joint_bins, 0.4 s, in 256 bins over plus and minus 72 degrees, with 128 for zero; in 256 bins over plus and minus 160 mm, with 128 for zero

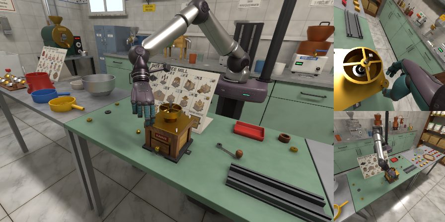R joints 43 53 23 70 23 51 -88, 627 -193 139, 0 0 -100, 71 71 1, 38, tips 13 18 124, 24 71 125, 7 71 125, -10 40 66, -22 39 60. Torso joints 668. Base. Camera 1015 105 419, -78 -44 -45, -51 86 4

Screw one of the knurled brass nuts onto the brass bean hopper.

128 128 128 128 128 128 128 95 127 131 127 128 128 128 128 128 128 128 128 128 128 128 128 128 128 128 128
